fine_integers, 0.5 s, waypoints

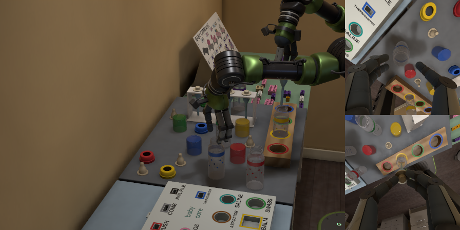R 398 167 266, -1 0 -100, -34 -94 0, 15, tips 0 -16 145, 12 15 147, -12 16 147. L 561 411 150, 0 0 -100, 67 -74 0, 56, tips 0 37 145, 12 -37 147, -12 -36 147. Base. Camera 280 1614 831, 29 -85 -45, -95 -30 -5
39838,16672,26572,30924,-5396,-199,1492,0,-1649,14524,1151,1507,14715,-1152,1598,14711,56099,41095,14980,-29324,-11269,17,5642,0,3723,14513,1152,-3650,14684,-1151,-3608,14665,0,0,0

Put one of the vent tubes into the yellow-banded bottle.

39734,16931,17905,30958,-5412,-416,31,0,-524,14094,1152,622,14360,-1151,629,14400,56128,41307,9974,-29322,-11276,-2,5698,0,3750,14516,1151,-3686,14688,-1151,-3644,14669,4,-4,-2
